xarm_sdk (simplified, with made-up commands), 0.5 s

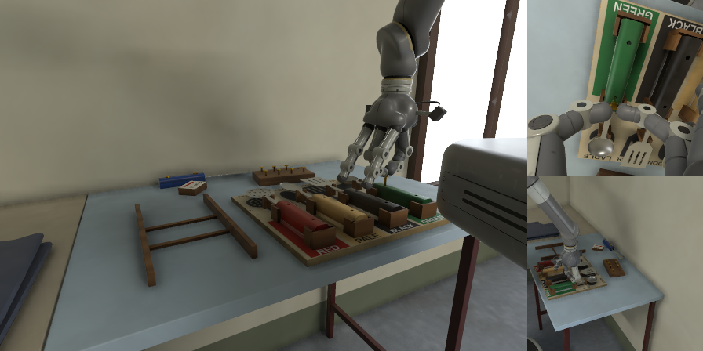R 470 83 74, -3 5 -100, -56 82 5, 4, tips 0 -16 158, 30 111 168, 0 12 160, -30 111 168. Camera -166 371 248, 97 -2 -26, -3 -100 -2
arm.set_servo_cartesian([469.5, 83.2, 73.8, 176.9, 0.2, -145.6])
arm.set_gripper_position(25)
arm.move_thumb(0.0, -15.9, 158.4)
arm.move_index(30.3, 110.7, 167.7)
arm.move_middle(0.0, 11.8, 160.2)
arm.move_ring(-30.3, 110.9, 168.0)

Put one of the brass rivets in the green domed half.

arm.set_servo_cartesian([469.4, 83.9, 69.1, 176.9, 0.2, -145.7])
arm.set_gripper_position(0)
arm.move_thumb(0.0, -13.1, 157.0)
arm.move_index(30.3, 110.6, 167.8)
arm.move_middle(0.0, 8.5, 158.3)
arm.move_ring(-30.3, 111.9, 167.0)
